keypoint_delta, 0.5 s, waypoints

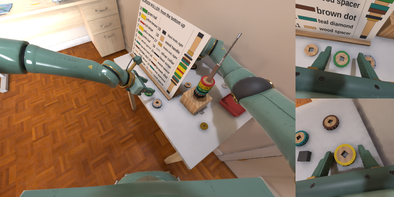R 240 468 614, -31 70 64, 90 0 44, 62. L 4 423 335, 63 71 33, 46 0 -89, 62. Base. Camera 1184, 0 85 53, 100 0 0

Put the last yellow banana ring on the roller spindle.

R500500500547501522453501476 L500500500 B500500500
